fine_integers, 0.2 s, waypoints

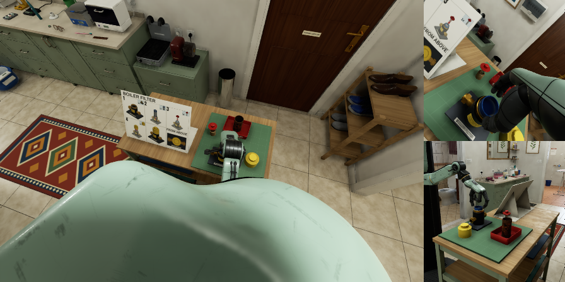R 426 252 1016, 0 0 -100, 81 59 0, 64, tips 20 15 149, 31 97 150, 8 98 150, -13 49 76. Camera 80 43 1800, 37 32 -87, 65 -76 0
42587,25217,101553,14299,27967,43,6365,1971,1464,14854,3070,9721,14968,843,9756,14977,-1333,4856,7581

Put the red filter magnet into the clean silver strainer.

43236,26307,102746,14055,28091,42,6050,1971,1764,14854,3070,9521,14968,843,9556,14977,-1333,4856,7981
